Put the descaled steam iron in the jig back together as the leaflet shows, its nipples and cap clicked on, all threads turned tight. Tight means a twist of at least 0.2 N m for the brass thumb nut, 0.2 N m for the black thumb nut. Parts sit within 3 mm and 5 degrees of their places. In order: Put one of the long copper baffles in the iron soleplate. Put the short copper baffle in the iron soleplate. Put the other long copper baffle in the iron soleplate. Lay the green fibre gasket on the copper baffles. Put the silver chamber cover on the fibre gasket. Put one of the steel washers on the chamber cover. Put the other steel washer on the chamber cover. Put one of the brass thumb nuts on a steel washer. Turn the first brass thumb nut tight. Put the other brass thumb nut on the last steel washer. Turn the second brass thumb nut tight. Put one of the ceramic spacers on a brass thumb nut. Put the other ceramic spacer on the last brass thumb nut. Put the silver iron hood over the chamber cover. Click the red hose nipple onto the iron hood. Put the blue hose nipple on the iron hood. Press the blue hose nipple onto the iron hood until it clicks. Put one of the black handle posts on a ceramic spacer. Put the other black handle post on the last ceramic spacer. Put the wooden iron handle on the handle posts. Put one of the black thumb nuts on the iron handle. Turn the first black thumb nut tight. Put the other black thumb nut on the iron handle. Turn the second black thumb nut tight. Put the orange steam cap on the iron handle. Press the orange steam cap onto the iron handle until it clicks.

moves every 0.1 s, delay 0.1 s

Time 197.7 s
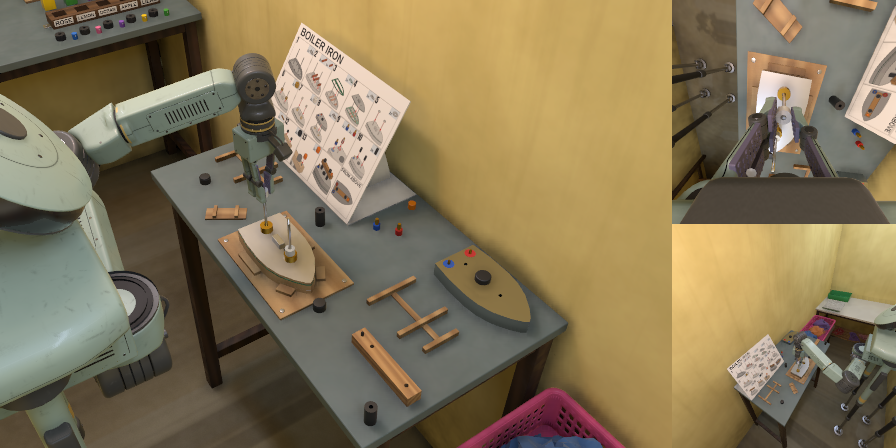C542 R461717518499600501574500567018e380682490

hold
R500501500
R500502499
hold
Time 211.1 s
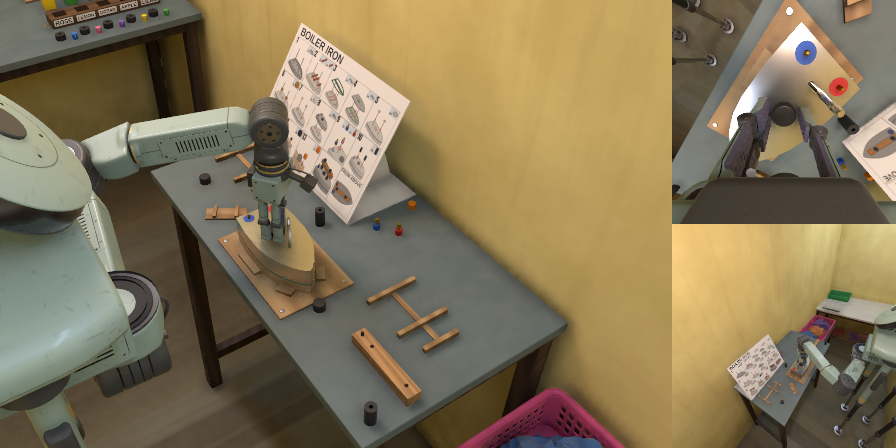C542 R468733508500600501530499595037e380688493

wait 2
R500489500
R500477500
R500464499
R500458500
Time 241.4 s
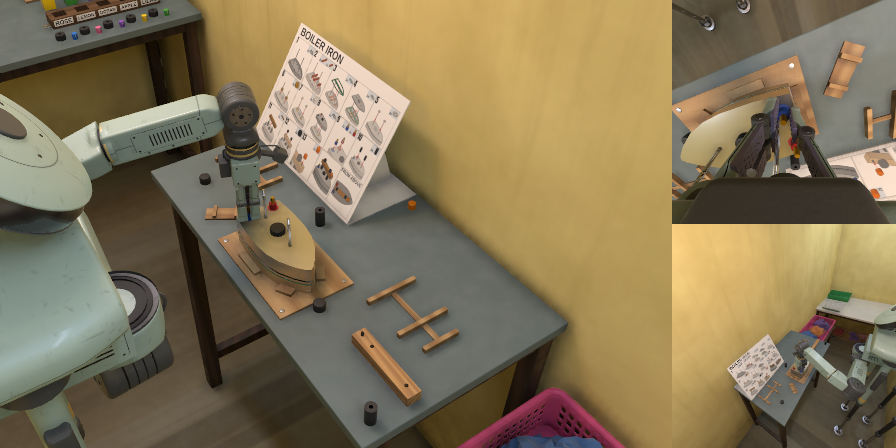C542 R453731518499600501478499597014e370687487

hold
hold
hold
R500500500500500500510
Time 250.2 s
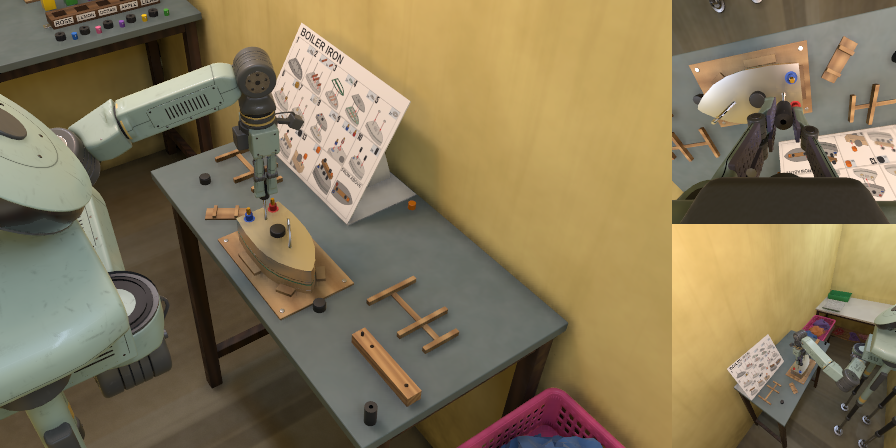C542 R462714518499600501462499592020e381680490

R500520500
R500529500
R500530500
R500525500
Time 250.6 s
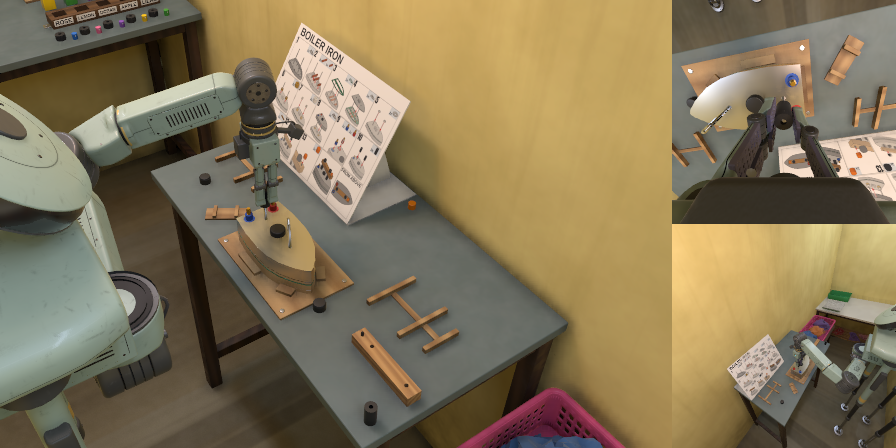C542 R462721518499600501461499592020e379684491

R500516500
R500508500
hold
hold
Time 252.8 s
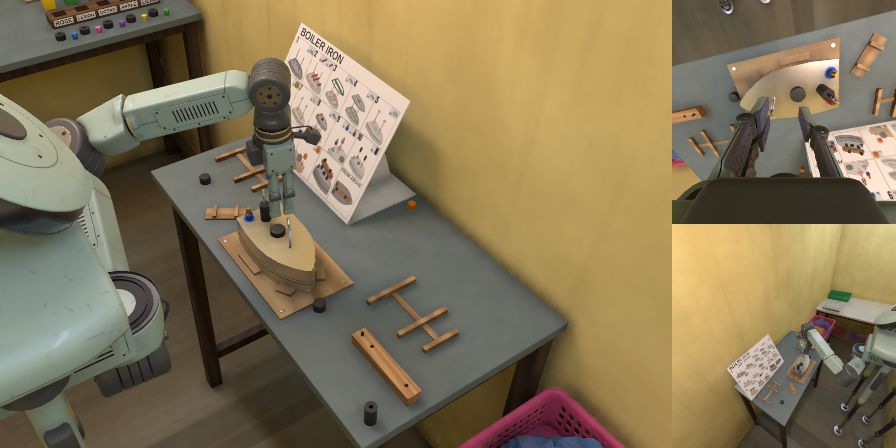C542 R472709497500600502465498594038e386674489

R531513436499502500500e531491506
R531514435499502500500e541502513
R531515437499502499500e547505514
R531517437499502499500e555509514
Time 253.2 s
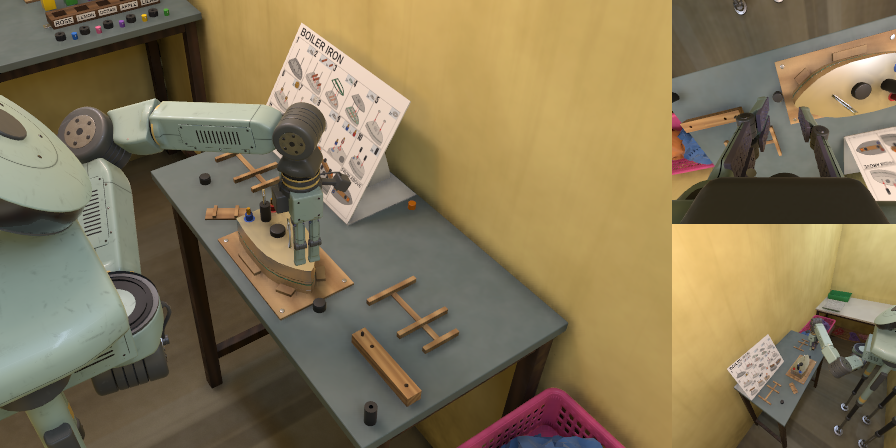C542 R484714470499600501467498595038e399671492

R530517437499502500500e562511511
R530519437499502500500e567511505
R530520437499502500500e570511499
R530520439499503499500e570511492
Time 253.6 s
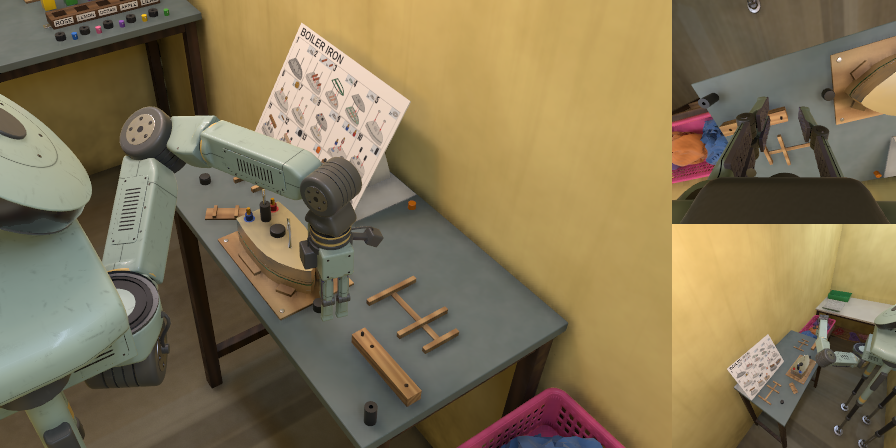C542 R498722441499600501470498596038e431674495

R529521440499503499500e567508486
R526521447e563515484
R522521455499502499500e553516484
R516518469e536513487
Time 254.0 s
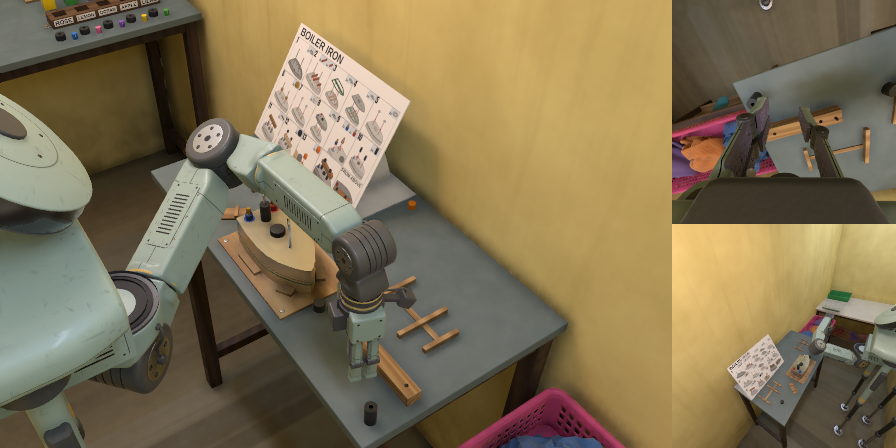C542 R507730420499600501473499596038e452677490

R509514482
R504507492
R501503498500501500500
hold
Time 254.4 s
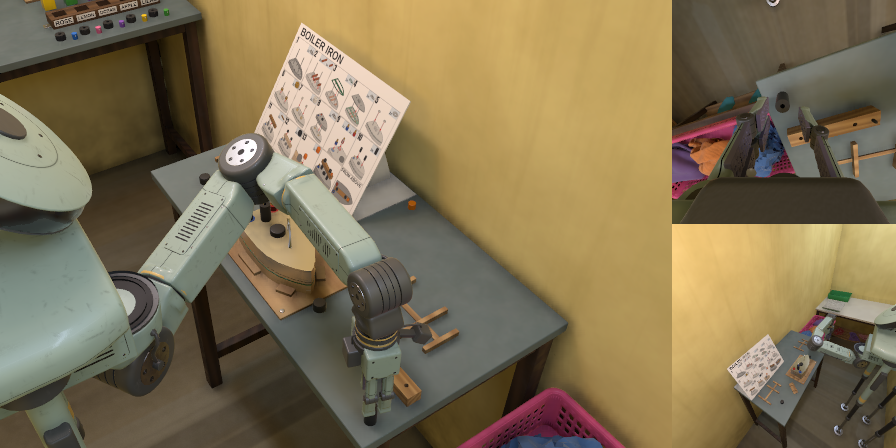C542 R512735411500600501475499597038e462681486

hold
hold
hold
R500507500
R500515499
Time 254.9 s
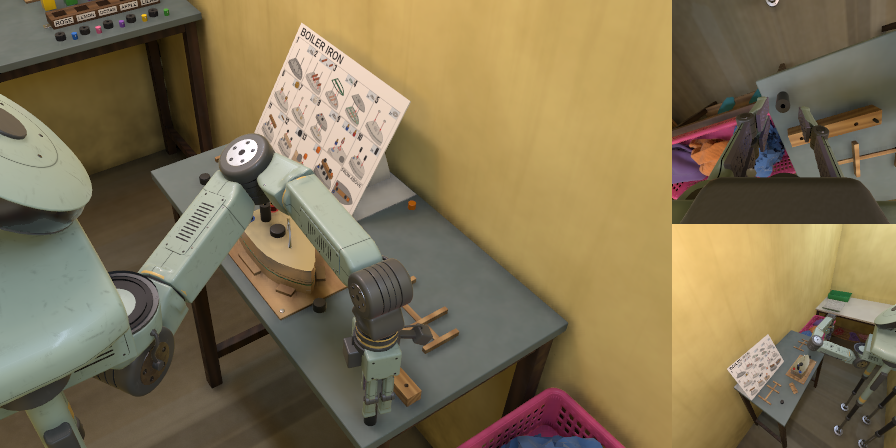C542 R512736411499600501475499597038e462681486

R500521499
R499522500
R499519500
R500513500
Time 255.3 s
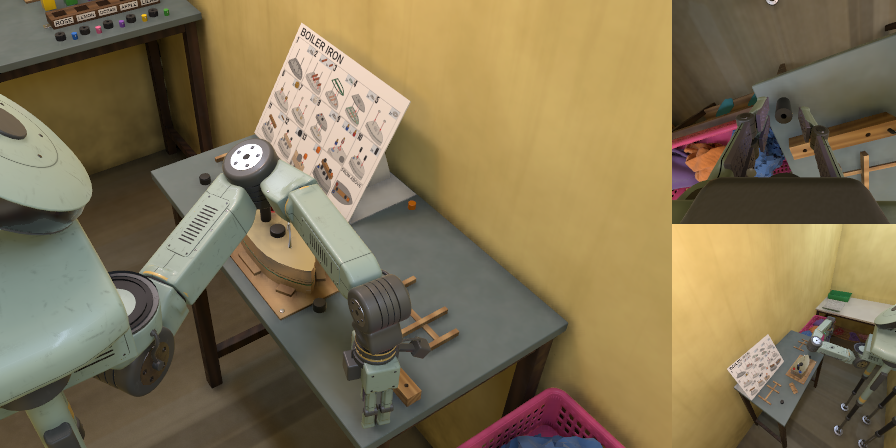C542 R511744411499600501475499597038e463684486

R500507500
R500502500
hold
hold
R500500500500500500480
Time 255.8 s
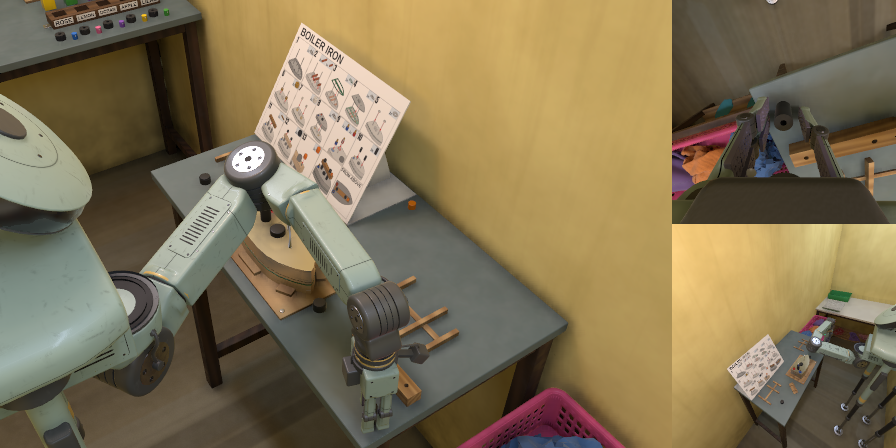C542 R511747411499600501475499597038e464685487

hold
hold
hold
hold
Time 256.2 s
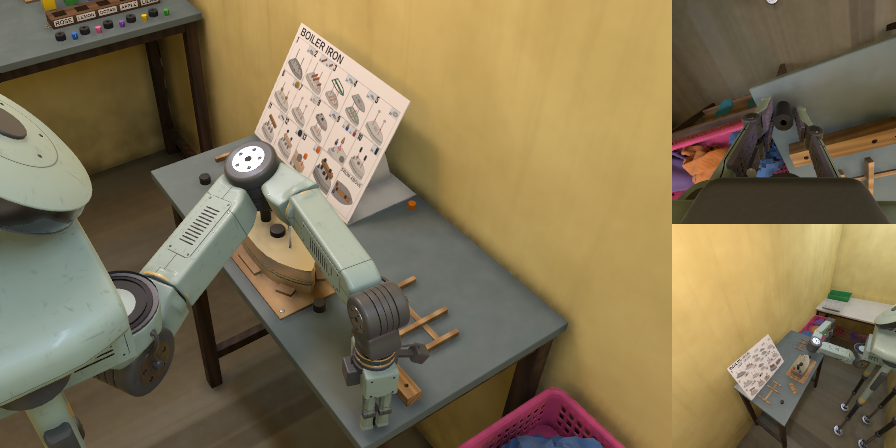C542 R511747411499600501475499597021e464685487

hold
hold
R500500500500500500497
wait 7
R500492501
R498483505
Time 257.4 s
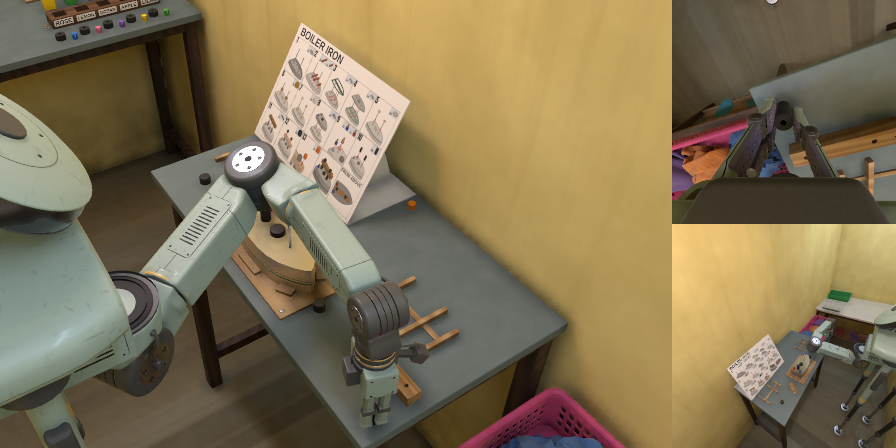C542 R511746411499600501475499597020e464685487

R492477518500502500500
R486474533500503500500
R479472548500504500500
R476471556500504500500e445507523
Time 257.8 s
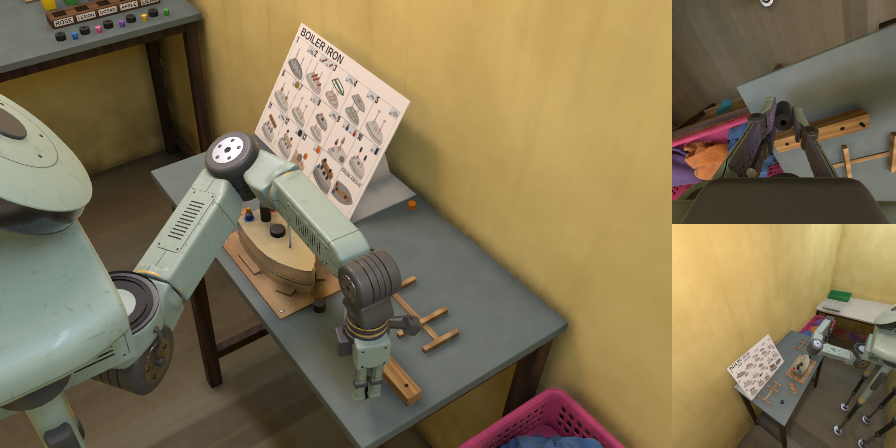C542 R508737420500600501478499598020e456683490

R473470562500504500500
R473471563500504501500e437500513
R473472562501504501500e437491505
R473472562501503501500e438487499
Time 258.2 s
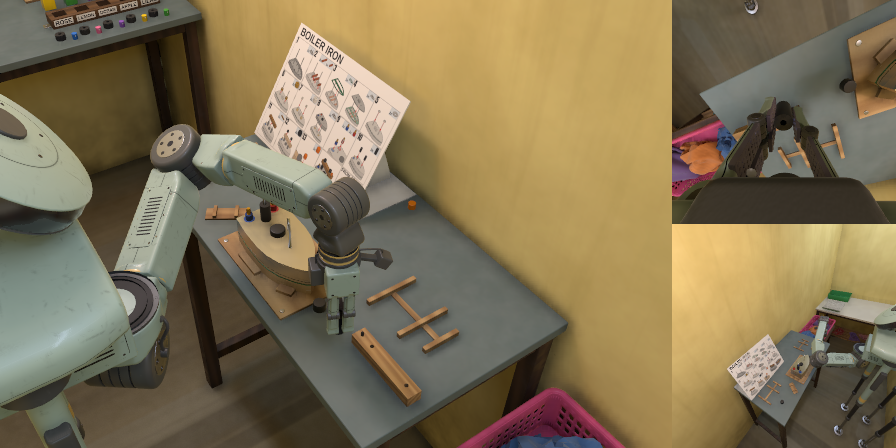C542 R496723448500600500484500599020e424684499

R472471564501503501500e441489496
R472472564500504501500e447487491
R473473563500504501500e454488489
R473474563501504500500e460486486
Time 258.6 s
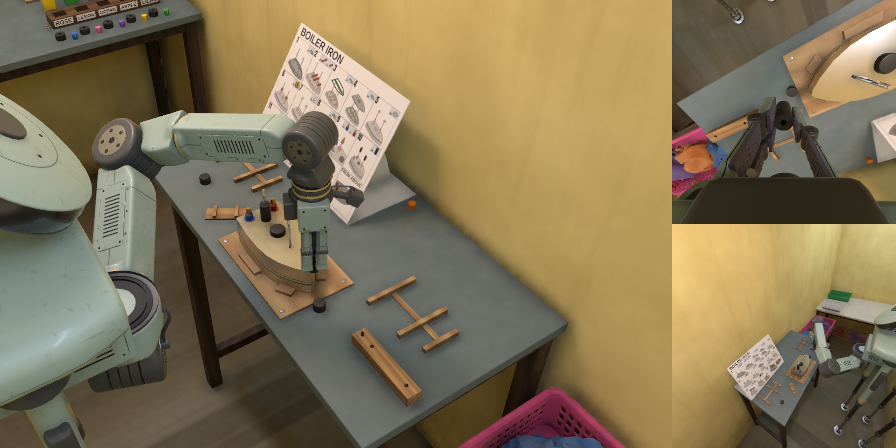C542 R486713471500600499489500599020e407681498

R476477556501504500500e470486487
R480481547501503501500e481492491
R486486535501503501500e491498496
R491491524
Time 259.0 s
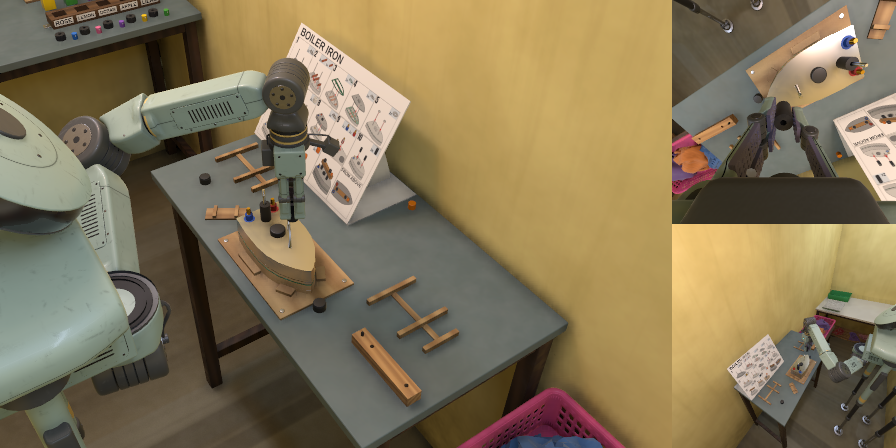C542 R476703494500600500494500600020e393676493

R496495511501501500500
R499498504
hold
hold
hold
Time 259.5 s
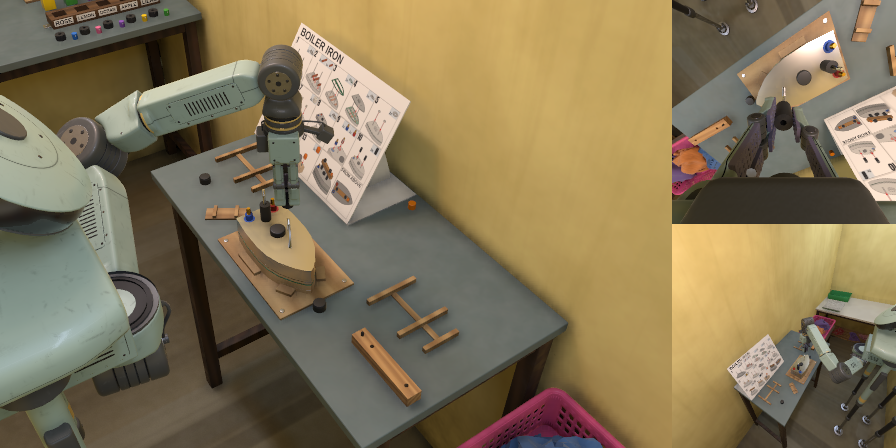C542 R475702497500600500495500600020e392676493

hold
hold
R500508500
R500515500e494499498
R500519500e491495495
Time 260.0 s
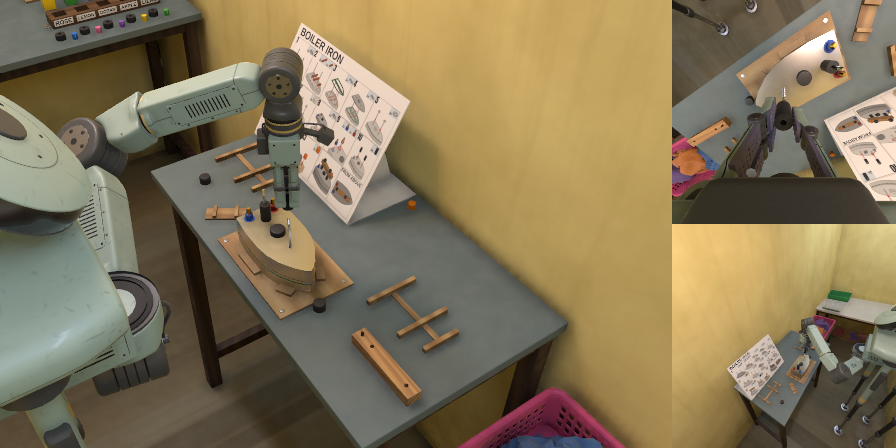C542 R475705497500600500495499600020e391677493

R500517500e493496496
R500515500e495502499
R500513500
R500511500
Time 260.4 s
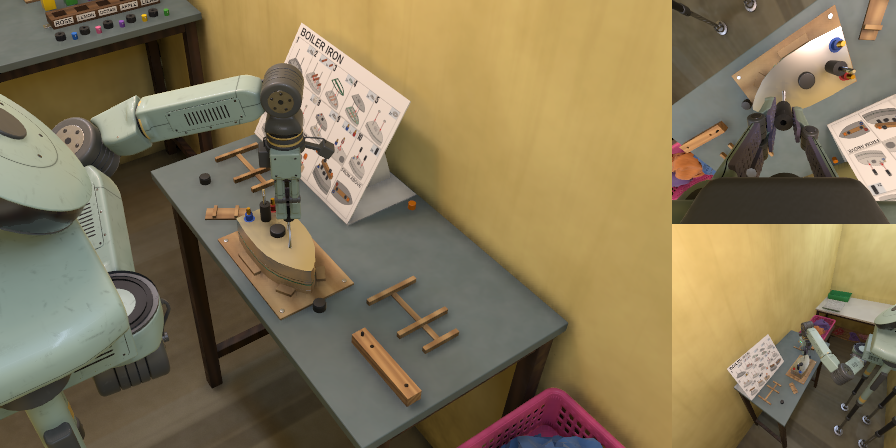C542 R475711497500600501495499600020e389676492

R500509500
R500506500
hold
hold
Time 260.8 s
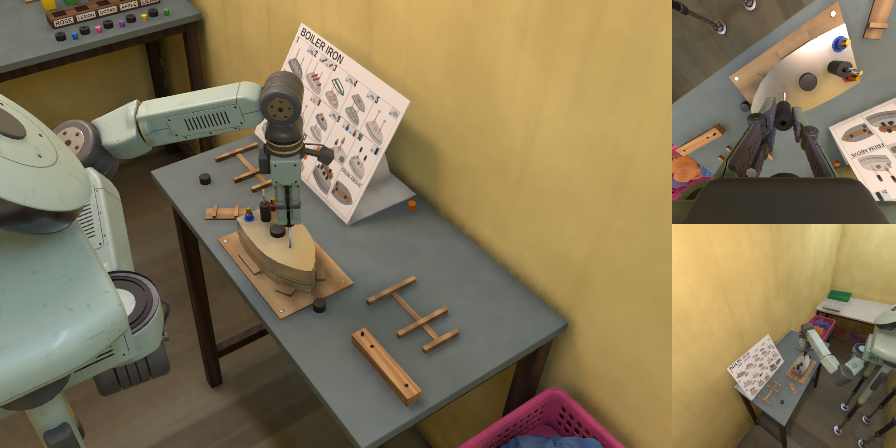C542 R475714497500600501495499600020e389678492

R500501500
R500501499
hold
hold
R500500500
R499500501
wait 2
R500501500
hold
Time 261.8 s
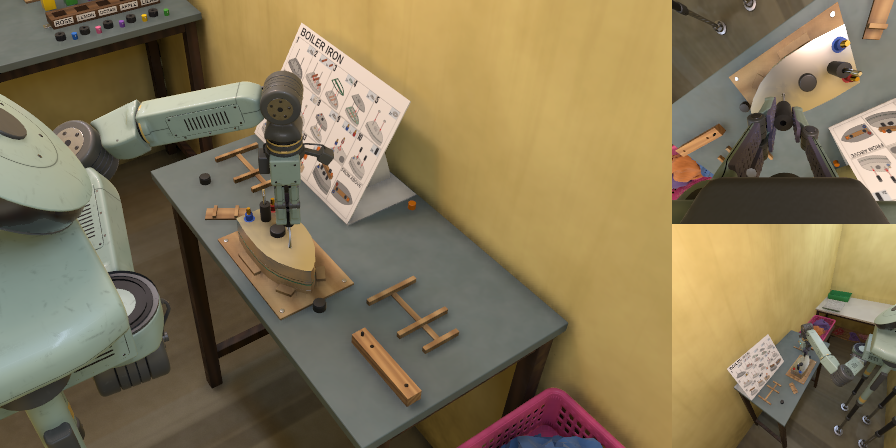C542 R475714497500600500495500600020e388678492

R501501499
hold
hold
R500500500
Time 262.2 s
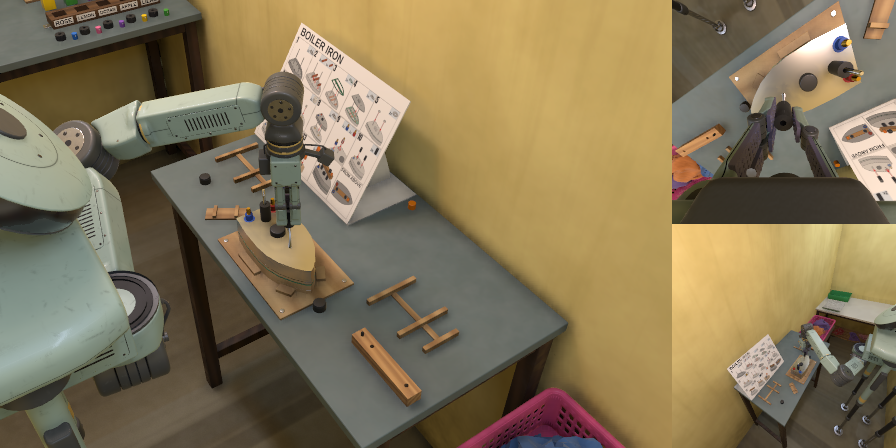C542 R475714497500600500495500600020e389678492

R500502500
R500510500
R500519500
R500527500
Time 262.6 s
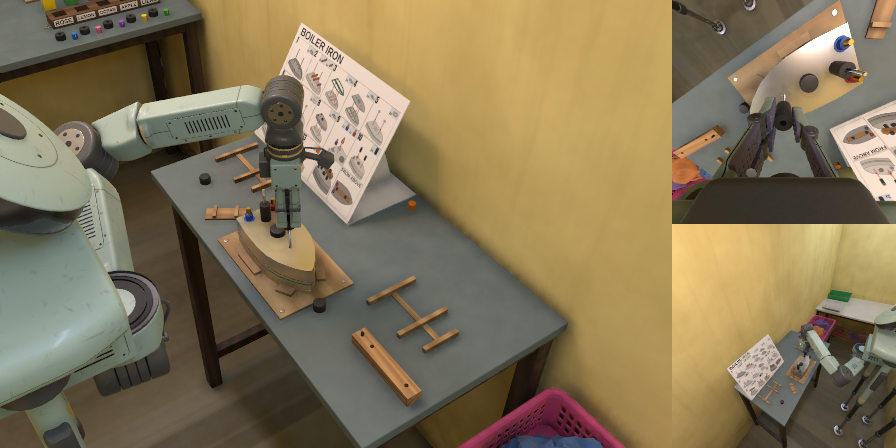C542 R475718497500600501495499600020e388680493

R500531500
R500526500
R500516500
R500507500
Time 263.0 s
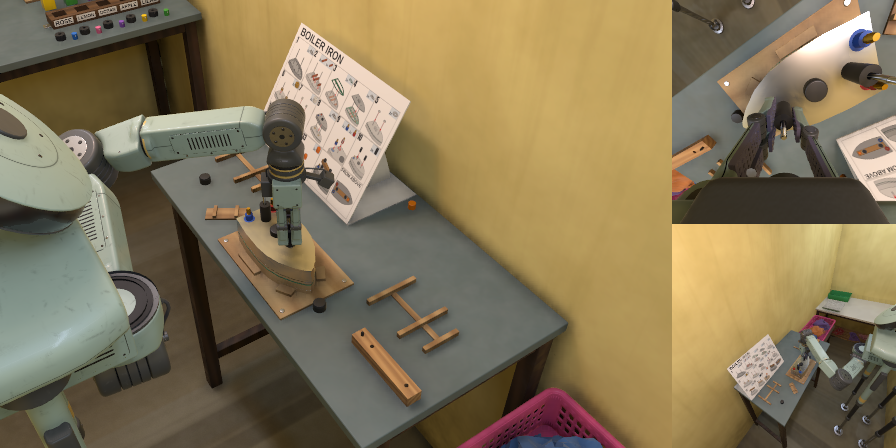C542 R475728497500600500495500600020e387684494

hold
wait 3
R500500500500501500507
hold
R500500500500500500500
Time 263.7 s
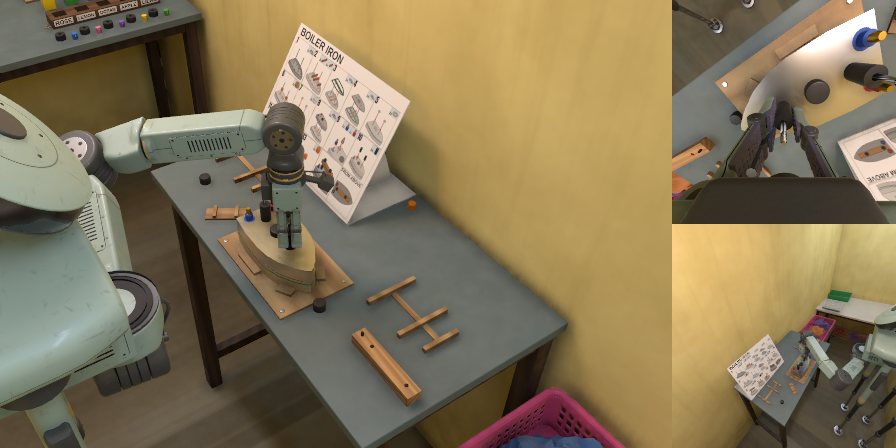C542 R475729497500600500496500600023e387685494

hold
hold
hold
R500488500500500500519
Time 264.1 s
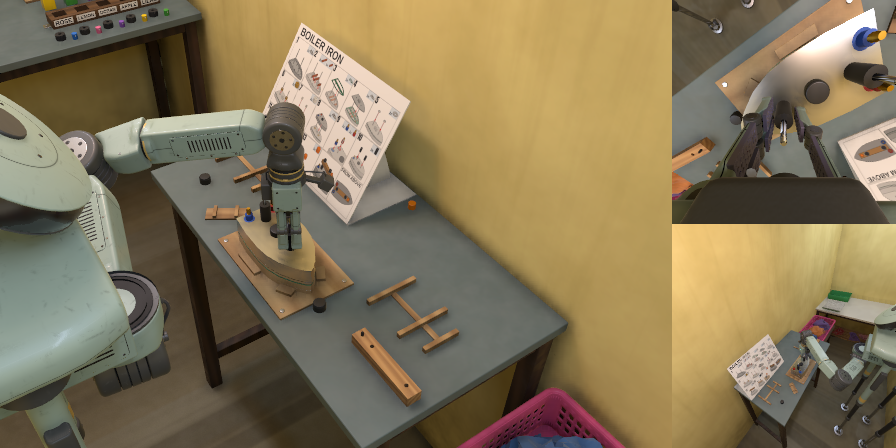C542 R475729497500600500496500600027e387685494

R500476500
R500465499
R501460499500501500500
R505465494500505500500
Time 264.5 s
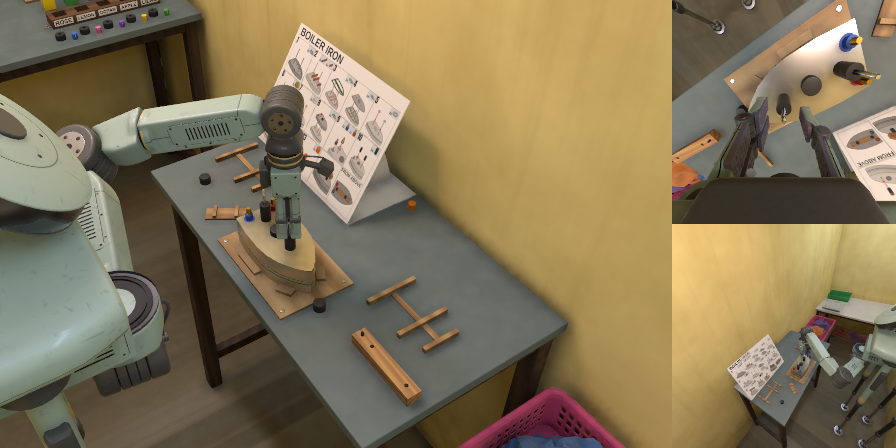C542 R475718497500600500496500600045e388681493

R510475486500511501500
R520491472500517501500
R531502460500521500500
R536511452500522500500
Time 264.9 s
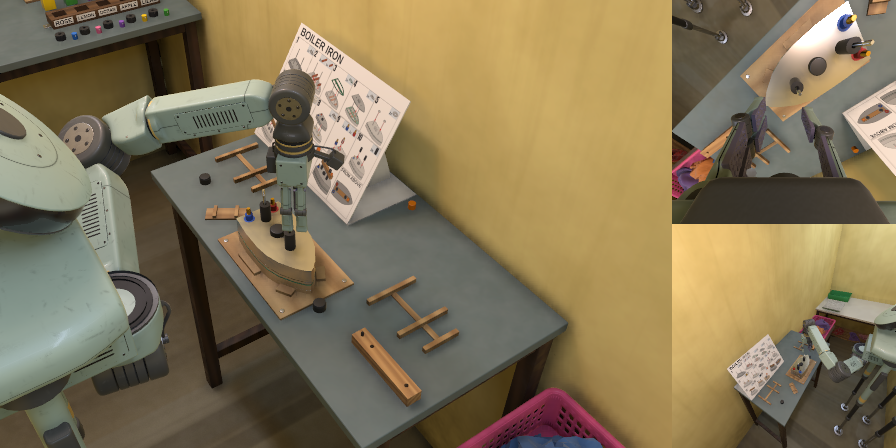C542 R481710489499600501514499599046e394676493

R538517449500522500500
R538522448499521500500
R537524450499520500500
R537526451499520500500
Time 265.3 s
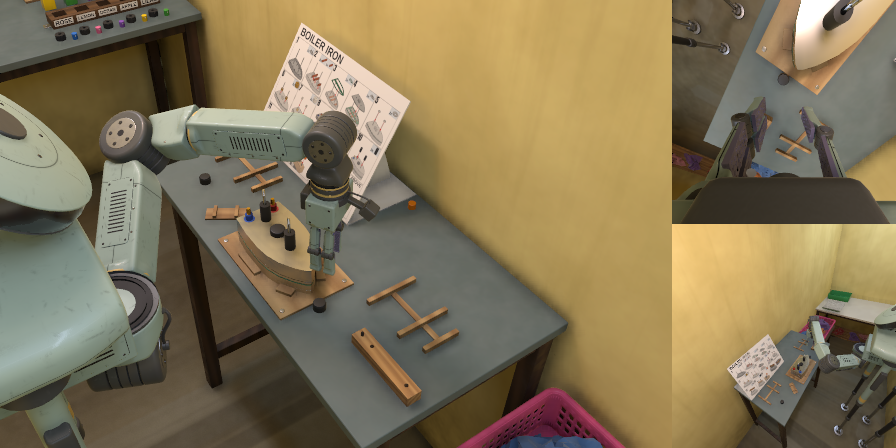C542 R496717468499600501543500590046e411676496

R536527452500520499500
R536529452499520499500
R534530454499520499500
R529530460499519500500
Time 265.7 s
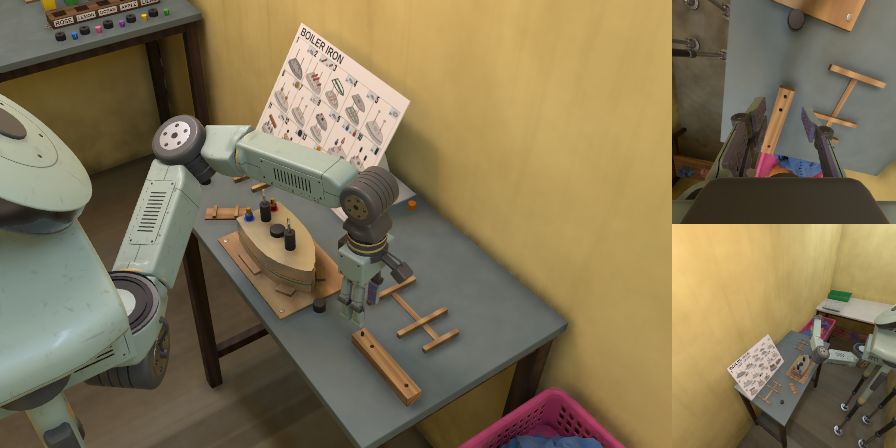C542 R511728448499600501567500574046e433678496

R524527469500517499500
R516521480500513499500
R509515488499510499500
R504508496
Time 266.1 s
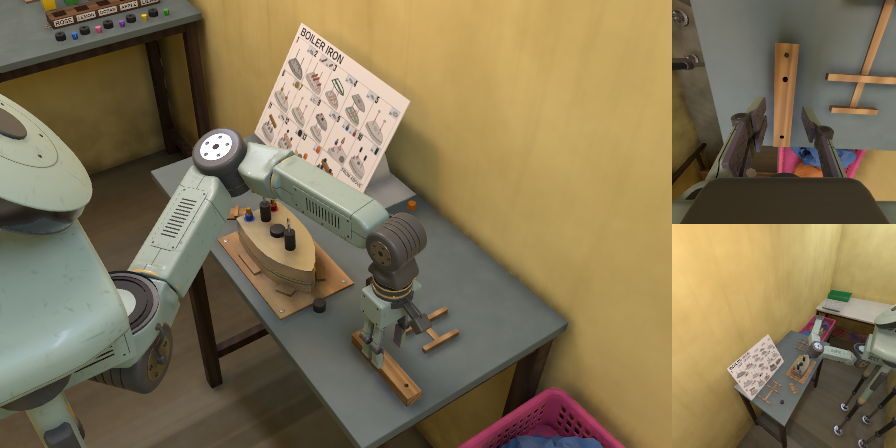C542 R519739436499600501582500557046e450684493

hold
R500500500500500500500
R500500500
hold
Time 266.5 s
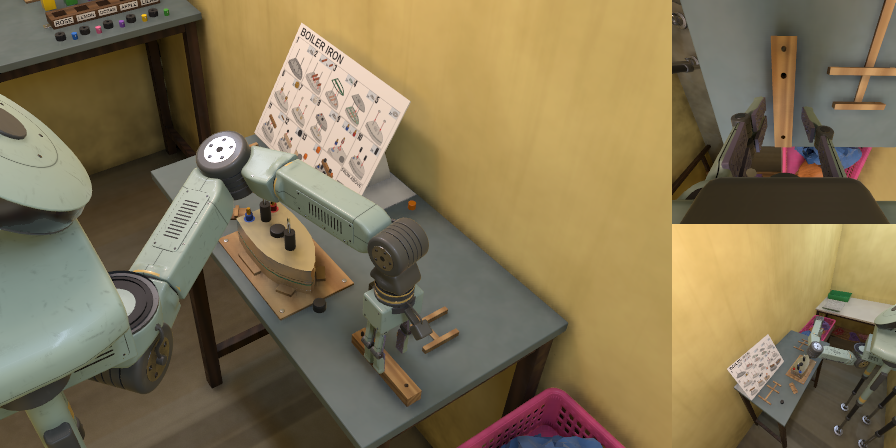C542 R520740435499600500583500555046e451684493

hold
hold
R500511500
R499521500
R499524500
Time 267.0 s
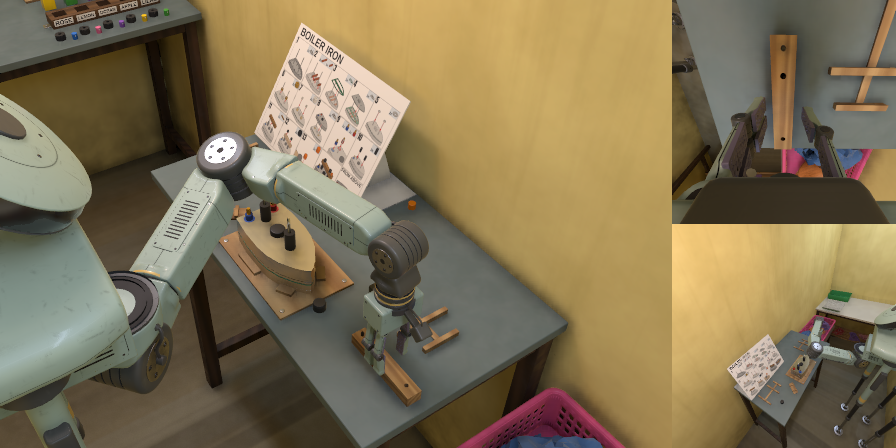C542 R520743436499600500583500555046e451685493

R500518500
R500510500
hold
hold
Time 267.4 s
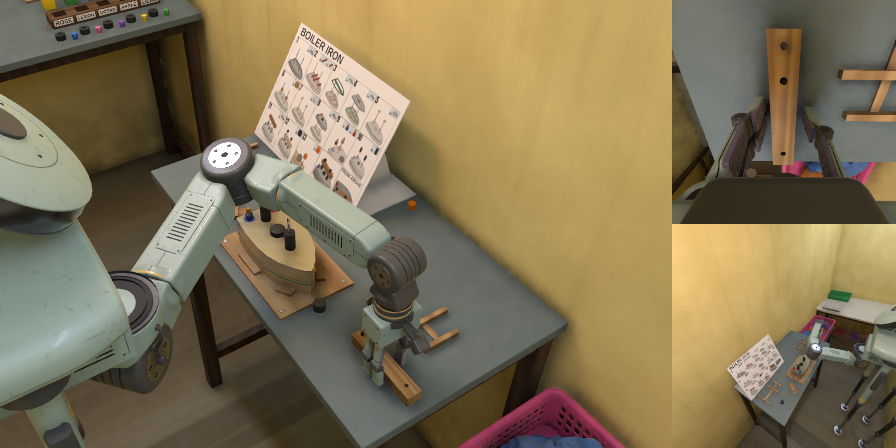C542 R520749436499600500583500555046e451688494

hold
R500500500500500500479
hold
hold
hold
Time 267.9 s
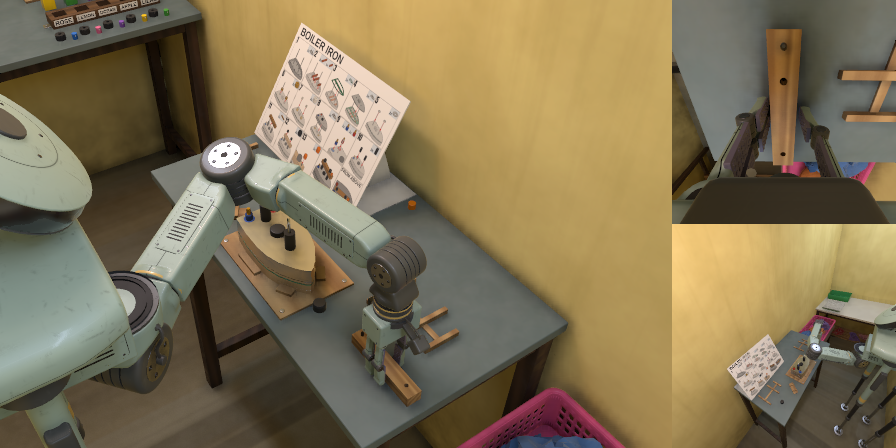C542 R520749436499600500583500555031e451688494

hold
hold
hold
R500500500500500500493
R500500500500500500504
